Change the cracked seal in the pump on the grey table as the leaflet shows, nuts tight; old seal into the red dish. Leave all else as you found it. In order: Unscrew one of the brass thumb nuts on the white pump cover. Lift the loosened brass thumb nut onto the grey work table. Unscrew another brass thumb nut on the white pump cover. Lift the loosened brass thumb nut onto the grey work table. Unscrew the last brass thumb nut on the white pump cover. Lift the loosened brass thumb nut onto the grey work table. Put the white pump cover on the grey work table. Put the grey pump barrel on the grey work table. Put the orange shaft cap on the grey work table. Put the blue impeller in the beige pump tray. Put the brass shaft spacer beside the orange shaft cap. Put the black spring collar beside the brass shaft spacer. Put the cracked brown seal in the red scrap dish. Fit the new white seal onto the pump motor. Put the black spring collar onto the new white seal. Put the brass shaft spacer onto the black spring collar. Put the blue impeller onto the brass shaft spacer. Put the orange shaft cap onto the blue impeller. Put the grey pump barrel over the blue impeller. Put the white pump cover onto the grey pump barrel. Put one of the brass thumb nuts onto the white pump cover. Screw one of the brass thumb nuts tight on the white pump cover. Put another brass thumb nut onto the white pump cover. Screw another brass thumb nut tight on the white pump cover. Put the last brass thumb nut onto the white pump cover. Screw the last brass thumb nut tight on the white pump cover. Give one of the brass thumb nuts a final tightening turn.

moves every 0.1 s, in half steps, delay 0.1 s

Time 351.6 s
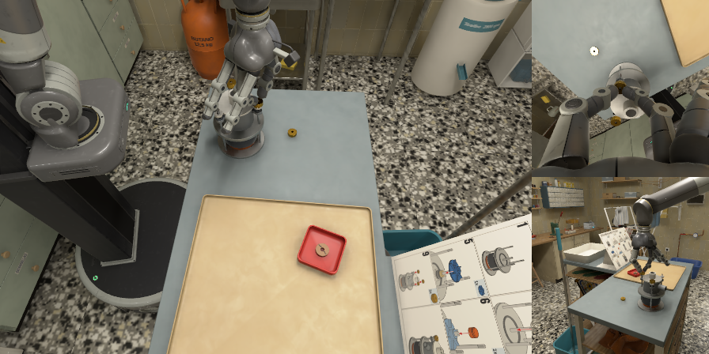C558 R491630387500600500426500432006t500484676i530625657m500513678r470625657e397532389

R499510502500596500500
R499510502501586502500m500506503
R501510502502548501500
Rm500507503
R501510502500502500500
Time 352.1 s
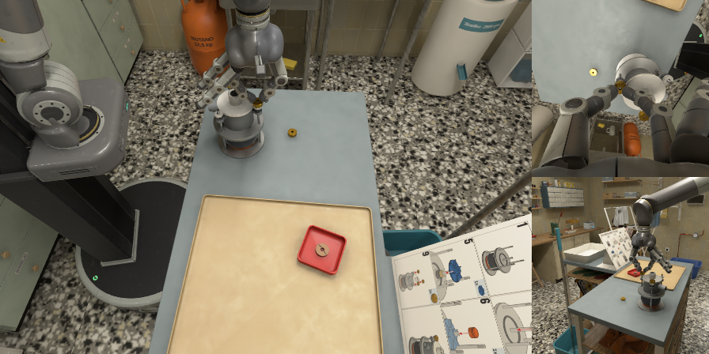C558 R491630387500600500400500492006t500484676i530625657m500513678r470625657e397532390

Rm500507503
hold
R499506502500494500500
R499496502500466500500
R499486502500438500500m500507503
